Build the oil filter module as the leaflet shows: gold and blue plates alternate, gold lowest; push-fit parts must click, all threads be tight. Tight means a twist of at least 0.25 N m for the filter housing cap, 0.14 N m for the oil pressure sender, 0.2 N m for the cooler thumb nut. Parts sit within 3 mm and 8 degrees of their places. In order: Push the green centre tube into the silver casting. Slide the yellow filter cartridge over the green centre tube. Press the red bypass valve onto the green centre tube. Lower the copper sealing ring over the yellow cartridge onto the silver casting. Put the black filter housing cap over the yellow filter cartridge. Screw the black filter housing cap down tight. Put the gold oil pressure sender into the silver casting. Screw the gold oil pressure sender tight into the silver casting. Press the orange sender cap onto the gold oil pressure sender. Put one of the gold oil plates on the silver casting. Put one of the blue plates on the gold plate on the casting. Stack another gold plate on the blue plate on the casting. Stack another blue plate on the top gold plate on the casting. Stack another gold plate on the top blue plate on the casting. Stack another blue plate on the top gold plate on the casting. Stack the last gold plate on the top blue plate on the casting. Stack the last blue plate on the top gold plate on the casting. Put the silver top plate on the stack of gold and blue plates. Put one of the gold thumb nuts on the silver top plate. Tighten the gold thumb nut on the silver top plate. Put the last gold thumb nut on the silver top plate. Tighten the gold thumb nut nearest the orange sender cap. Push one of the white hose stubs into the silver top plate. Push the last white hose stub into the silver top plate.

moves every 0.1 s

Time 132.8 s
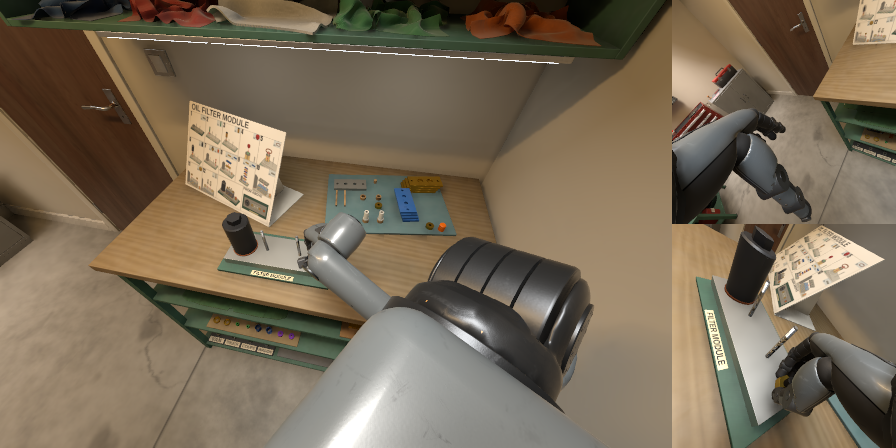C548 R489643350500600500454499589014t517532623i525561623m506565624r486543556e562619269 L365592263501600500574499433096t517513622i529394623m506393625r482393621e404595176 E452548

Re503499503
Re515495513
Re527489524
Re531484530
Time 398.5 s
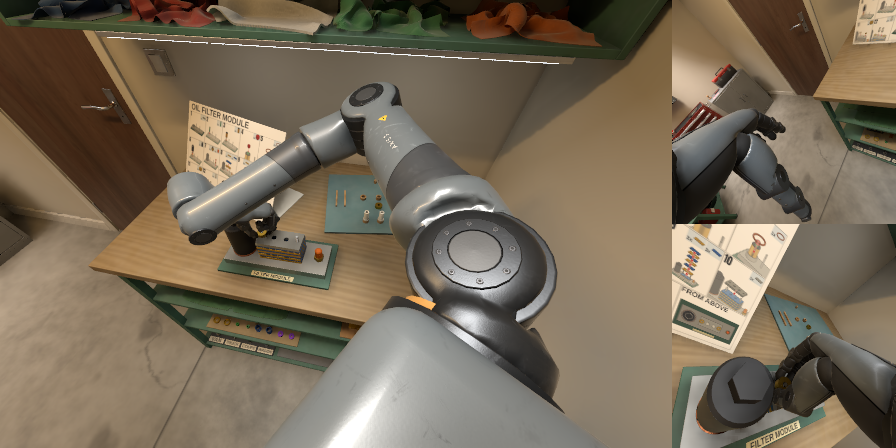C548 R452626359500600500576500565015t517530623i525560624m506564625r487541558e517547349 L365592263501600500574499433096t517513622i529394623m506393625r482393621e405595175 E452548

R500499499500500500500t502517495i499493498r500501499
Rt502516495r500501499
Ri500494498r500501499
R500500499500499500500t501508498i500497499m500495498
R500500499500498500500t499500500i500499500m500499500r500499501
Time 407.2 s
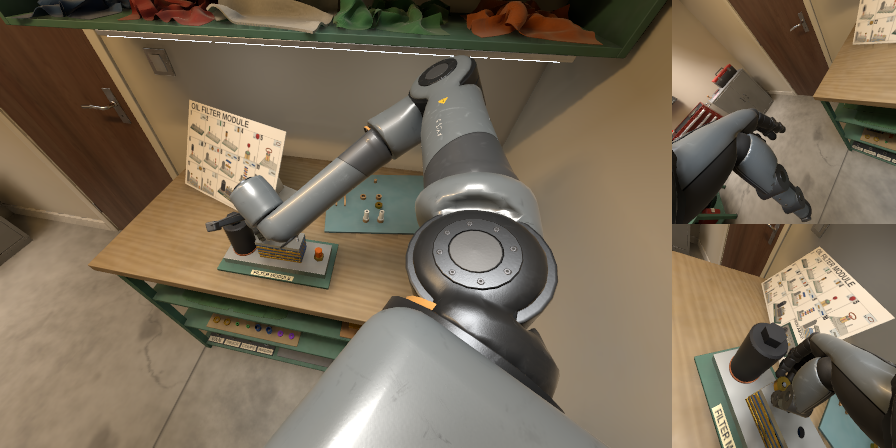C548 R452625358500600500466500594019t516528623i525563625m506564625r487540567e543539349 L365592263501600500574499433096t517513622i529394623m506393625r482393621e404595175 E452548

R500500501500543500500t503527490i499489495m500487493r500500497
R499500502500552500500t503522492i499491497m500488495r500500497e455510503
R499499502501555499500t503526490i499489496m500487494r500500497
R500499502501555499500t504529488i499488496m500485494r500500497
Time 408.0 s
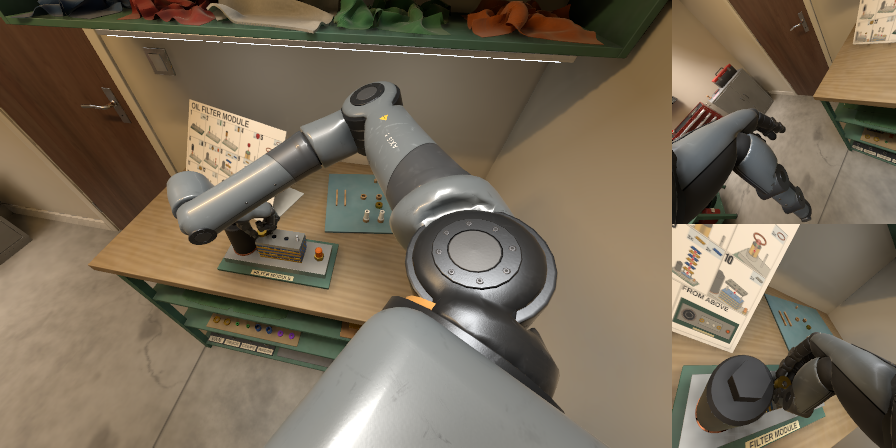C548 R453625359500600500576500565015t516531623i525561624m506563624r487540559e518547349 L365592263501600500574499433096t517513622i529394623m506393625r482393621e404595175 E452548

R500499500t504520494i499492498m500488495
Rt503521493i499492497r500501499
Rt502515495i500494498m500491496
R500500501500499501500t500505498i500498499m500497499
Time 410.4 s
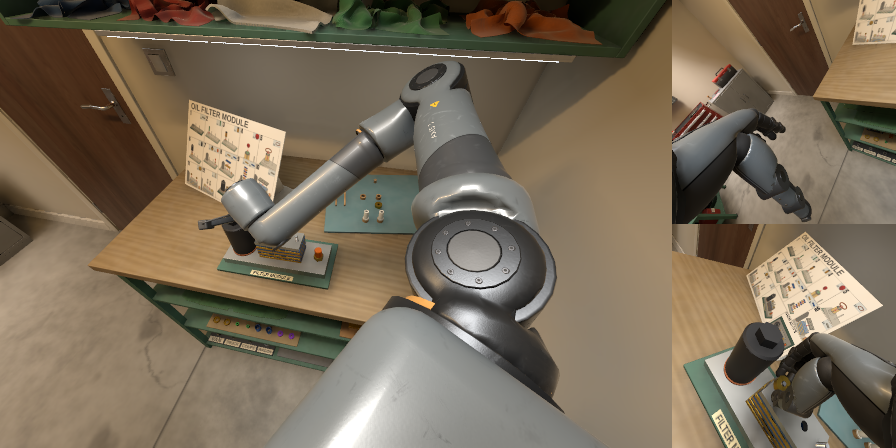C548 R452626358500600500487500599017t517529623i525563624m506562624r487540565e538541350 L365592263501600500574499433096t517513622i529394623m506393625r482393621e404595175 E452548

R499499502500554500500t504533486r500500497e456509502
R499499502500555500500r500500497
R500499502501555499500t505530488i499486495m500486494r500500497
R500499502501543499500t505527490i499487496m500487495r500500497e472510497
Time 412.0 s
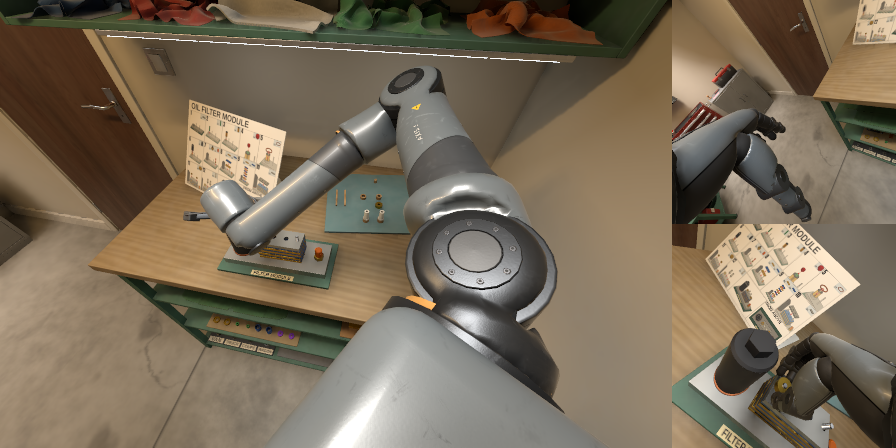C548 R452625359500600500498500600024t516526623i525566624m506566624r487540558e535542350 L365592263501600500574499433096t517513622i529394623m506393625r482393621e404595175 E452548

R501500498500457501500
R501500498500479501500t500500501m500501500r500500503
Ri500501500r500500505
Rt501501501r500500505
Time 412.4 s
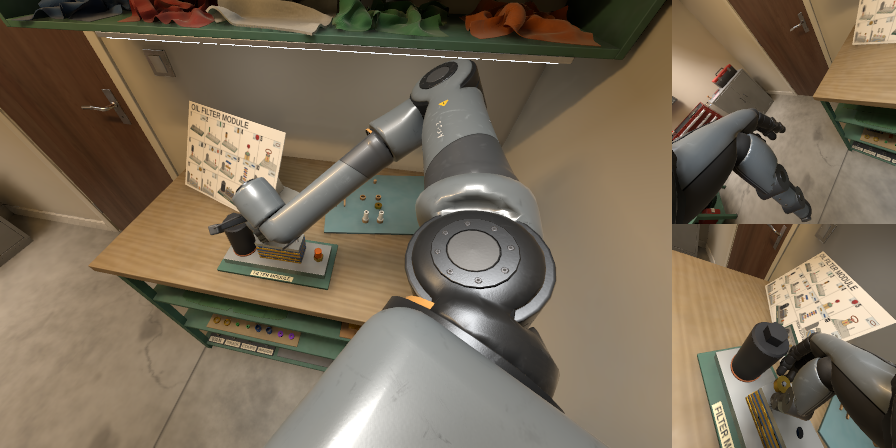C548 R452626358500600501460499592026t516525623i525567624m506567624r487540561e544540349 L365592263501600500574499433096t517513622i529394623m506393625r482393621e404595175 E452548

R499500500499500500500r500500505
hold
hold
R501500500500502501500t500505500i500496500m500496500r500501501
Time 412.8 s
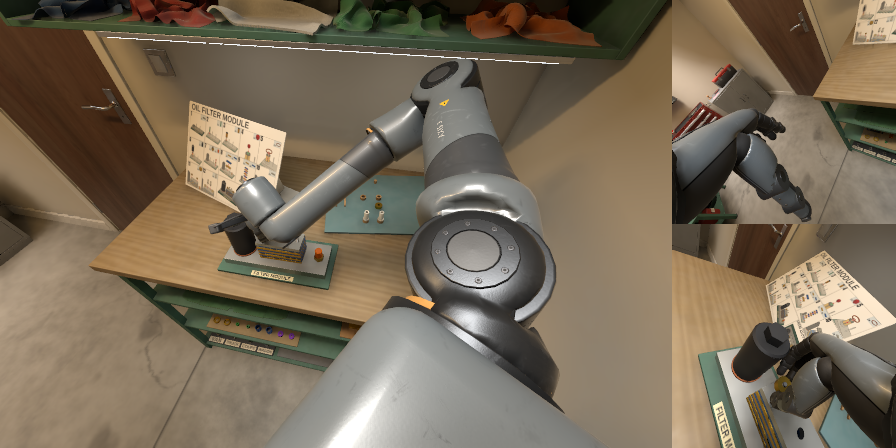C548 R452626358500600500460500592025t517526624i525567624m506567624r487540566e544539349 L365592263501600500574499433096t517513622i529394623m506393625r482393621e404595175 E452548

R500500501500503500500
R499500500500503500500t500505500i500496500m500495500
R499500500500507500500t501507498m500497499
R500500501500525500500t503522492i499492497m500491496r500500498
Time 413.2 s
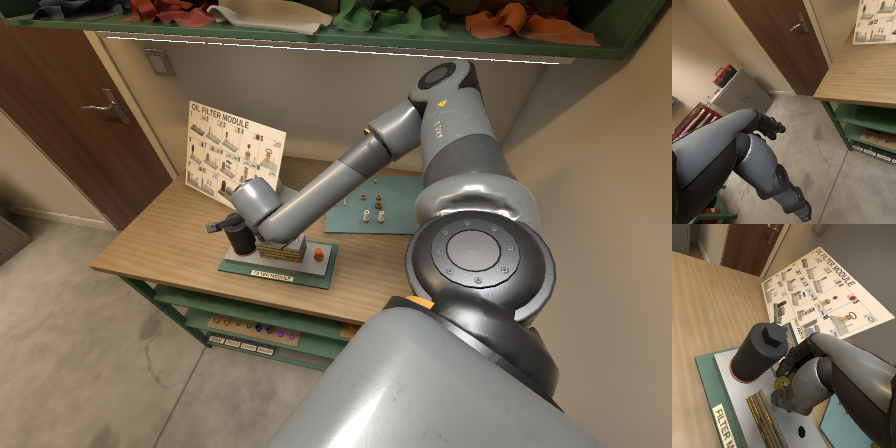C548 R452626358500600500466500594018t516529624i525563624m506565625r487541567e543540349 L365592263501600500574499433096t517513622i529394623m506393625r482393621e404595175 E452548

R500500502500543500500t504533486i499486495m500485493r500500497e462507504
R499500502501552499500t503529489i499488496m500486494r500500497
R499499503501555499500r500500497
R500499503500555500500t504527489r500500497e461513498
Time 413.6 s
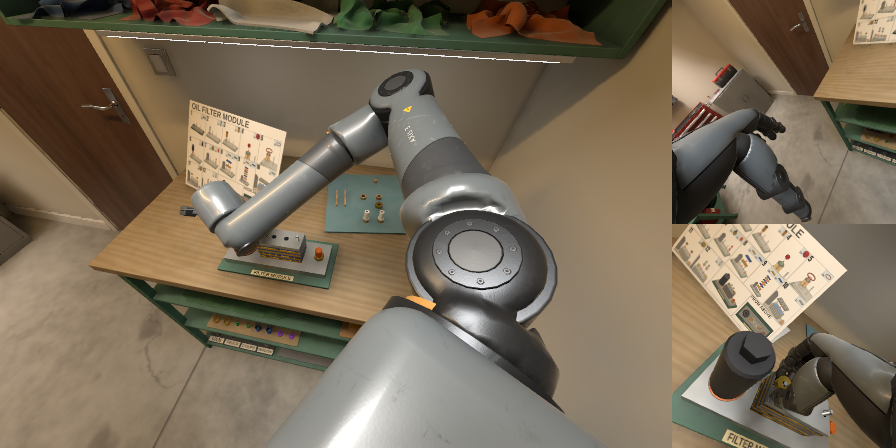C548 R452626359499600500536500593015t516531623i525561624m506564624r487541563e527544351 L365592263501600500574499433096t517513622i529394623m506393625r482393621e405595176 E452548

R502499503500551500500t504524491i499491497m500488495r500500497
R502499502500532499500t504522493i499493498m500489496r500500497
R501499501500512499500t504520493i500494498m500490496
Rt504518494m500491496r500501497
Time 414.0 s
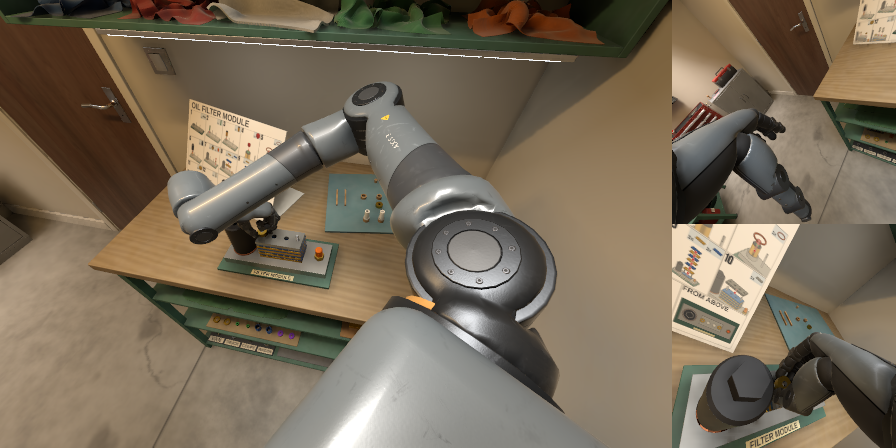C548 R453625359500600500576500565016t516531623i525562624m506564624r487541559e518547350 L365591263501600500574499433096t517513622i529394623m506393625r482393621e404595176 E452548

Rt503517495i500495499
Rt502512497i500496499m500494498 L501500501
Rt500504499i500498500m500498500r500499501
R501500501500494500500t499500500i500501500m500501500r500499502
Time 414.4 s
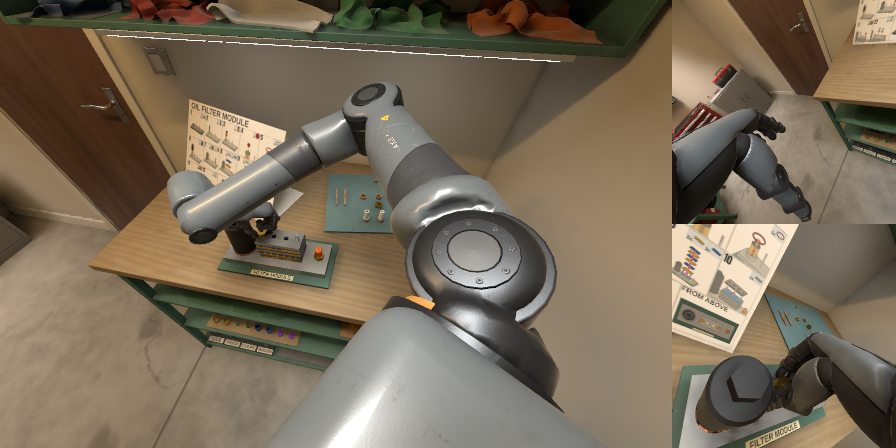C548 R453625359500600500576500565017t517530624i525562624m506564625r487541557e518547350 L365591263501600500574499433096t517513622i529394623m506393625r482393621e404595176 E452548

R500500501500475500500t500499500m500501500e513491502
R499500500500456500500t500499500i500502500m500502500 L500499499
R500500498500446500500t500499500i500503500m500503500
R502500497500444500500t499498499m500503500e542488500
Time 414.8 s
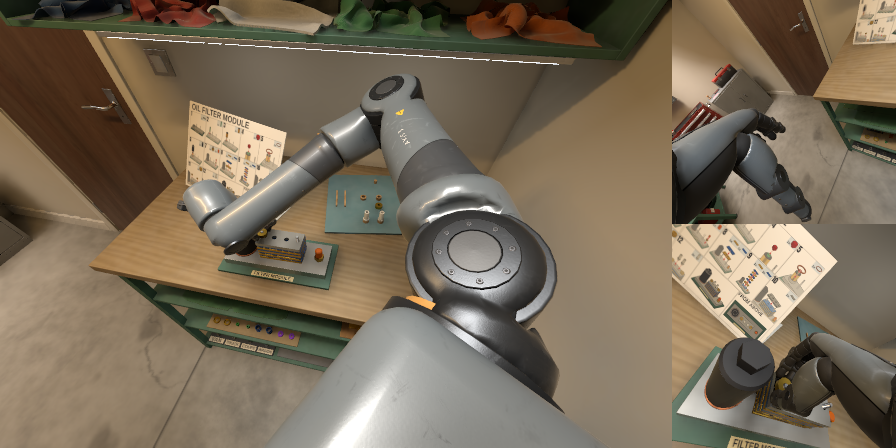C548 R452626359500600500530500595022t517527624i525564624m506567625r487541559e528544351 L365592263501600500574499433096t517513622i529394623m506393625r482393621e405595175 E452548

R502500498500444501500m500501500
R501500498500447501500
R501500498500466501500
hold
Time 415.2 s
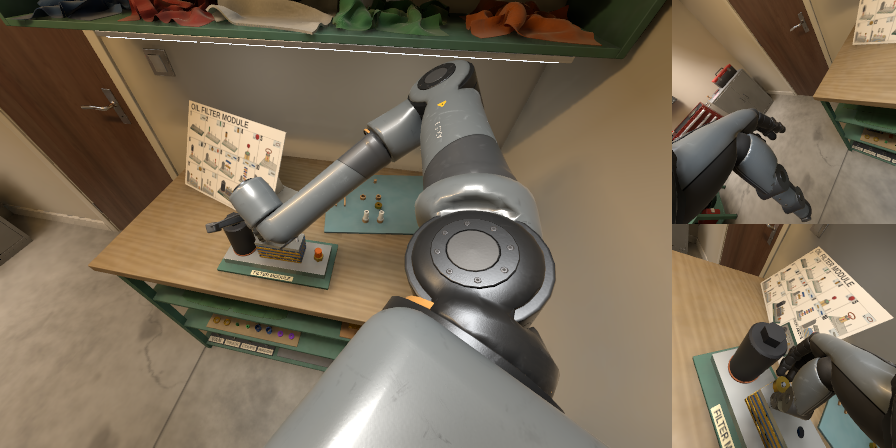C548 R452626358500600500462500592025t516526623i525566624m506568625r487541559e544540349 L365592263501600500574499433096t517513622i529394623m506393625r482393621e404595175 E452548

Rr500500501
Ri500501500r500500504
R499500500500500500500t501500501i500502500r500500506
hold
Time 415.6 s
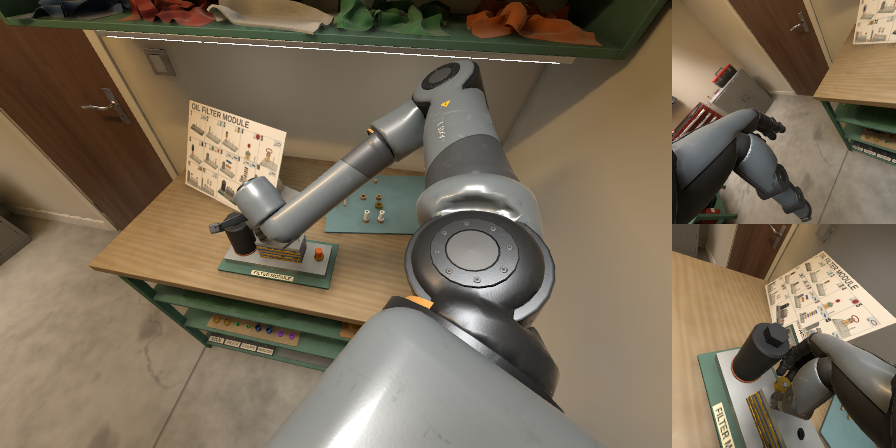C548 R452626358500600500460500592025t516526623i525566624m506568625r487541563e545540349 L365592263501600500574499433096t517513622i529394623m506393625r482393621e404595175 E452548

Rt500504500i500496500m500495500r500500504
R500500500500502500500t500506500i500496500
R499500500500503500500t500503500i500496500m500495500
R499500500500503500500t501507498m500497498
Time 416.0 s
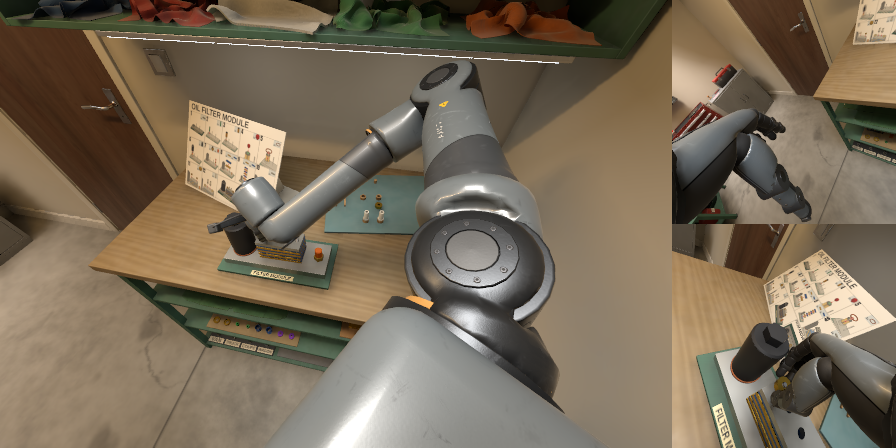C548 R452626358500600500462500593020t516527624i525563624m506564625r487540567e544540349 L365592263501600500574499433096t517513622i529394623m506393625r482393621e404595175 E452548

R500500500500515500500t502520494i499493498m500492496r500500497e485499502
R500500501500535500500t504531488i499488495m500487493
R499500502500549499500t503528489m500487494r500500497
R500500503500555499500i499488496m500486495r500500497e456512502
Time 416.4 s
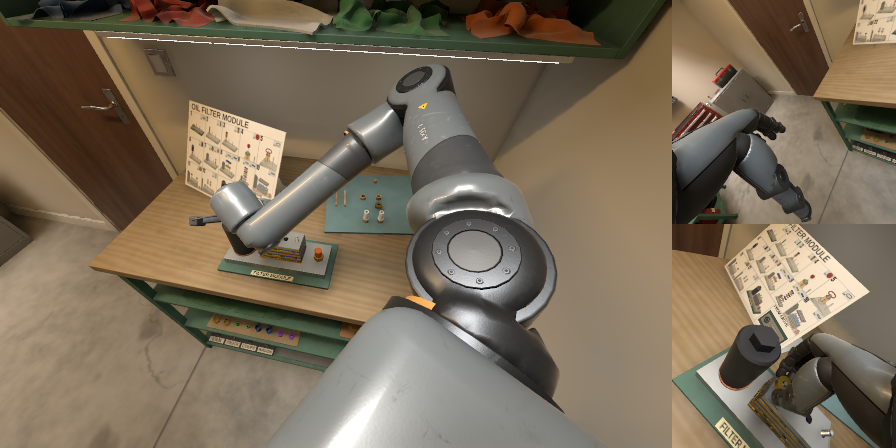C548 R452626359499600500506500600016t516530623i525562624m506563624r487541564e533542351 L365592263501600500574499433096t517513622i529394623m506393625r482393621e404595175 E452548

R500499503500555499500r500500497
R502499503500555499500t504526490r500500497e463512497 L501500502
R502500502501543499500t504525491i499490496m500487494r500500497
R502500501501521499500t503522492i499491497m500489495
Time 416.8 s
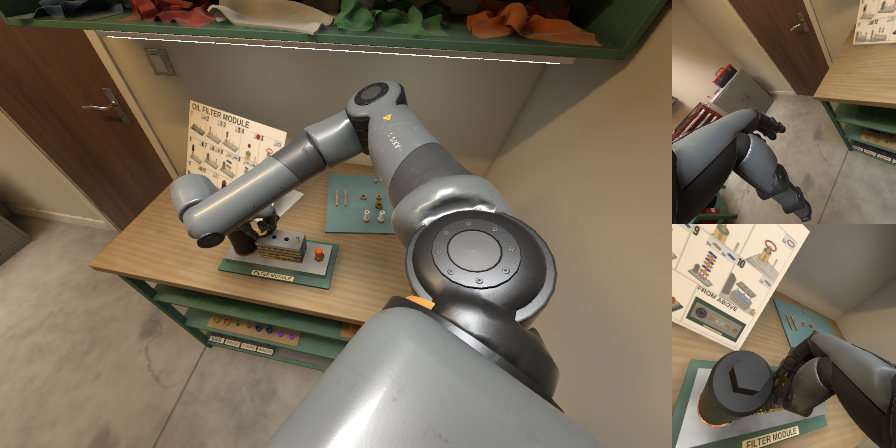C548 R452626359500600500573500569016t516530623i525561624m506563625r487541560e518547350 L365592263501600500574499433096t517513622i529394623m506393625r482393621e405595175 E452548

Rt503520494i499493498m500490496r500501497
Rt502516496i500495499m500491497
Rt502517495i500494498
Rt501509498i500497499m500496499
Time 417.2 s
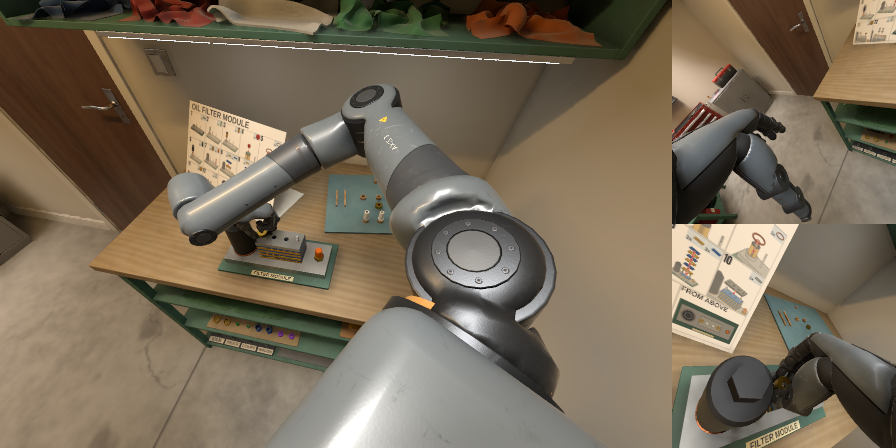C548 R452626359500600501576500565017t517529624i525562624m506563625r487542557e517548350 L365592263501600500574499433096t517513622i529394623m506393625r482393621e404595176 E452548

R501500501500498500500t500501500i500499500m500500499r500499501
R501500500500485500500t500499500i500501500m500501500
R500500500500464500500i500501500m500502500e521490503 L501499499
R499500499499450500500t500499499i500502500m500502500 L501499499
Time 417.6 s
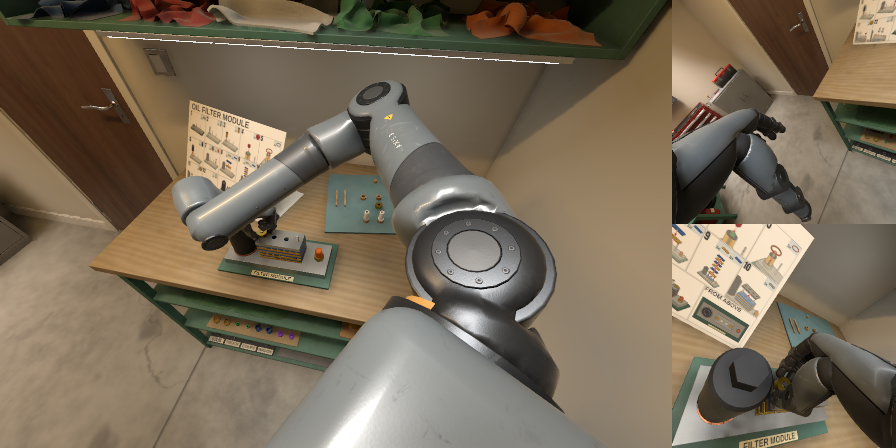C548 R453626359500600501564499577020t517527624i525563624m506565625r487541558e522546350 L365592263501600500574499433096t517513622i529394623m506393625r482393621e405595175 E452548

R500500498499445501500t500498499i500503500m500503500
R500500498500444501500i500502500m500502500e545487499
R500500498500444501500
R500500498500457501500
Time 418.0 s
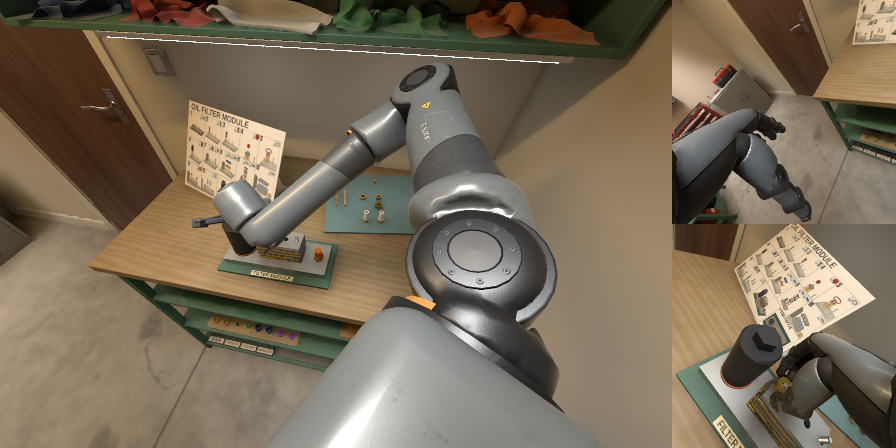C548 R452626359500600500478500598025t517525623i525565624m506567625r487541558e539541350 L365592263501600500574499433096t517513622i529394623m506393625r482393621e404595175 E452548

R501500498500478501500i500501500r500500504
Ri500502500r500499506
Rr500499506
Rr500500504
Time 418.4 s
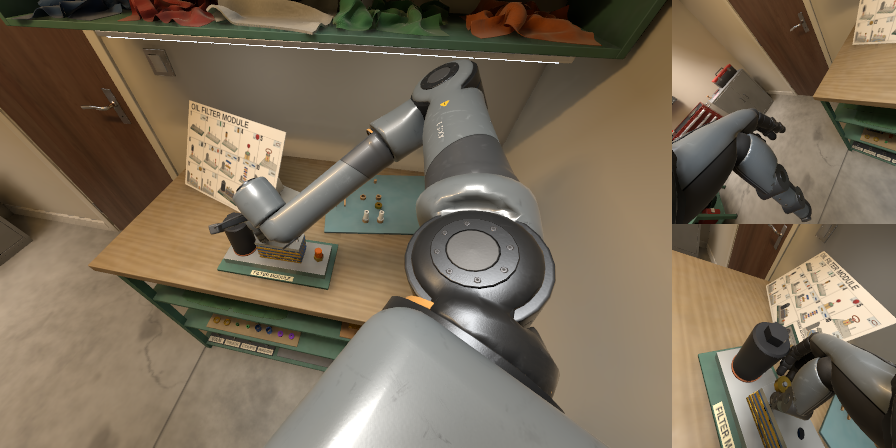C548 R452626358500600500460500592025t517525623i525567624m506567625r487540564e545540349 L365592263501600500574499433096t517513622i529394623m506393625r482393621e404595175 E452548

Rt500500501r500501503
Rt500501501i500499501m500497500
R500500501500502500500t500504500i500496500m500495500
R500500501500503500500t500505500i500495500m500495500
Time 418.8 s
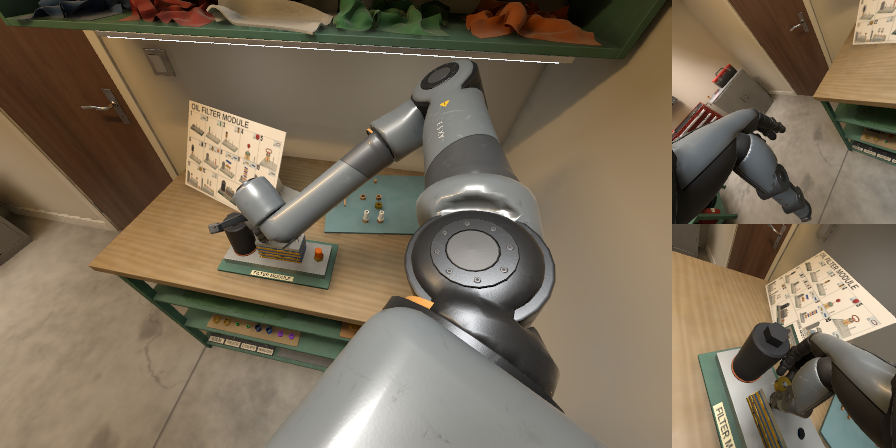C548 R452626358500600500461500592023t517526624i525566625m506565625r487541566e544540349 L365592263501600500574499433096t517513622i529394623m506393625r482393621e404595175 E452548

R499500500500503500500t500506500i500496500
R500500500500507500500t501512496i500495498m500494497r500500499
R500500501500525500500t503525491i499489496m500488494r500500497e477503503
R500500502500543499500t503527489i499489495m500486493
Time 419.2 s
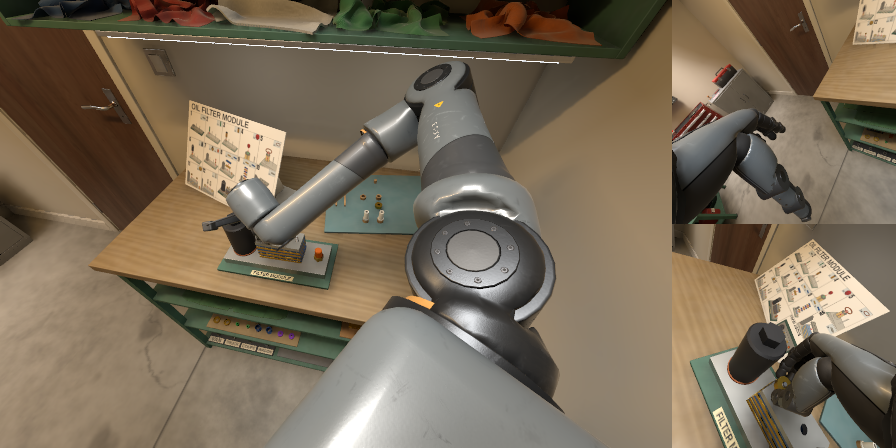C548 R452626358499600500478500598016t517530623i525561624m506563624r487541565e540540350 L365592263501600500574499433096t517513622i529394623m506393625r482393621e404595175 E452548

R500500502500552499500t503524491i499490496m500487494r500500497
R500499502500555499500t503525491i499490497r500500497e455512500
R502499502500555499500t503524491 L501500501
R502499502501551499500t503523492m500487495r500500497e465510496
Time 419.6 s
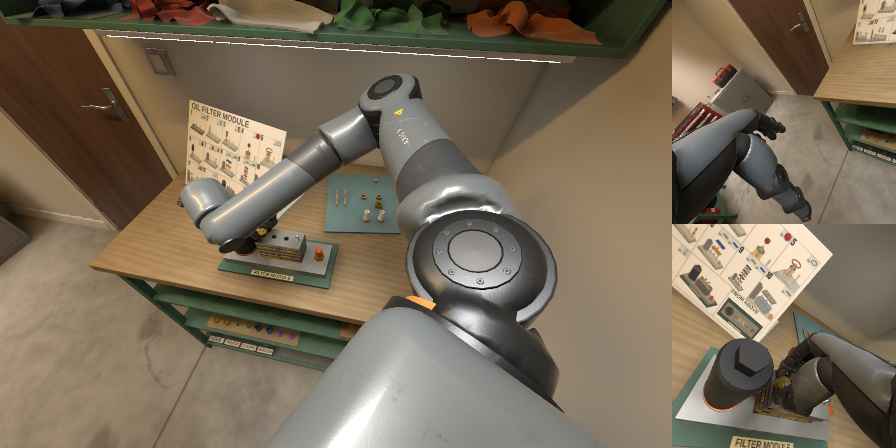C548 R452626359499600500555501584015t517530623i525560624m506563624r487541561e523545350 L365592263501600500574499433096t517513622i529394623m506393625r482393621e404595176 E452548

R501499501501532499500t502521492i499492497m500488495
R501499500t502520494i500493498m500489496r500501497
R501499500500502500500t502518494i500494498m500490496
Rt502511497i500497499m500493497r500501498
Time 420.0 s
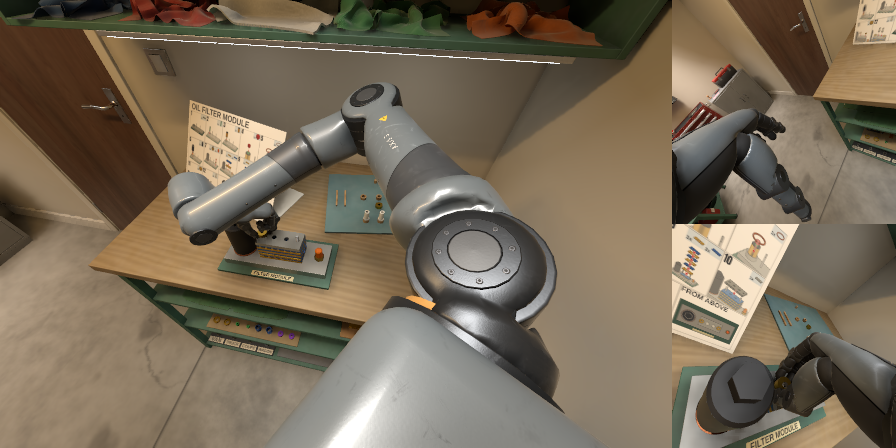C548 R452626359500600500576500565015t517530623i525561624m506563625r487542558e517547350 L365592263501600500574499433096t517513622i529394623m506393625r482393621e404595175 E452548

Rr500501498
R500500499500499500500t501509498i500497499m500494498r500501499 L500500499
R500500500500498500500t500504499i500499499m500498499r500500501
R500499500500494500500t499500500i500501500m500501500
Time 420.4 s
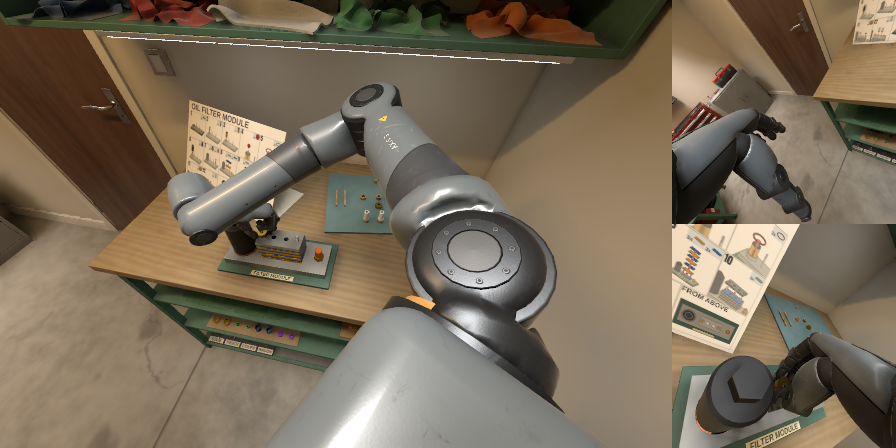C548 R452626359500600500575500566017t517529623i525561624m506563625r486542557e517547350 L365592263501600500574499433096t517513622i529394623m506393625r482393621e404595175 E452548

R500500500500475500500t500499500r500499501
R500500499500456500500t500499500i500502500m500502500
R500500498499446500500t500498500i500502500m500502500e538488503
R501500498499444501500t499498500i500503500m500503500
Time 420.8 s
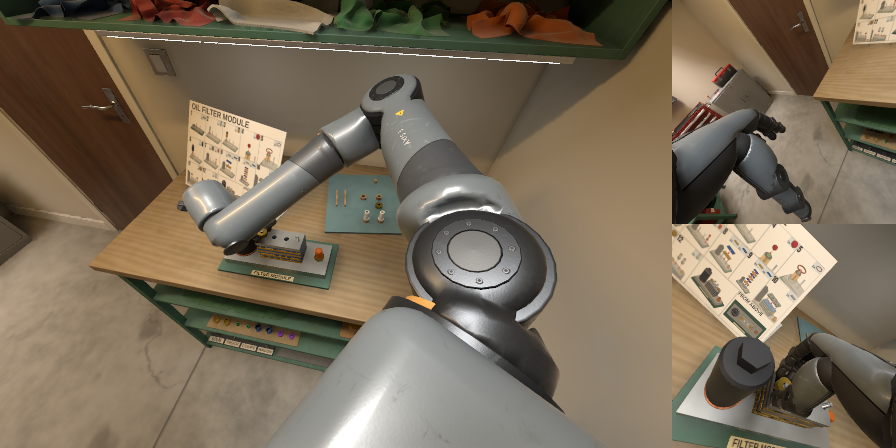C548 R452626359500600500530500596021t518527624i525563624m506566625r487542558e527544351 L365592263501600500574499433096t517513622i529394623m506393625r482393621e405595175 E452548

R501500498500444501500t499498499e545487497
R501500498500448501500
R500500498500467501500
R500500499500487501500
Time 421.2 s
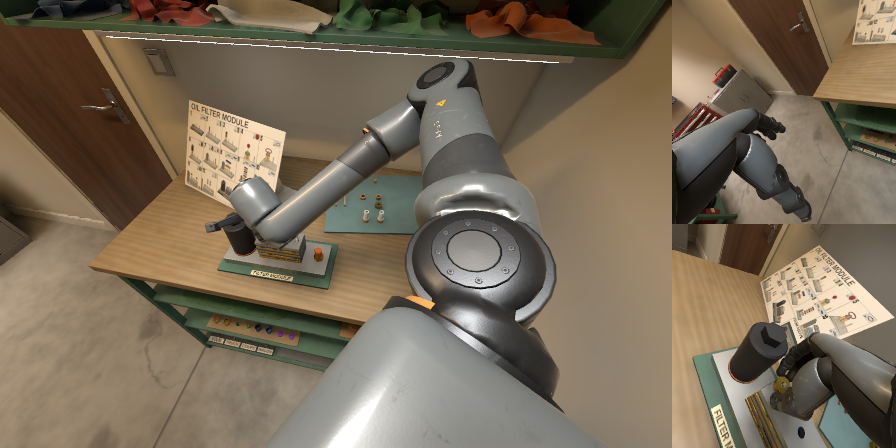C548 R452626358500600500462500593025t517525623i525565624m506568625r487542558e543540349 L365592263501600500574499433096t517513622i529394623m506393625r482393621e404595175 E452548

Rt500500501i500501501r500499503 L499500500
Ri500502501r500499505
Rt500501501r500499506
Rt500501500i500501500r500500505
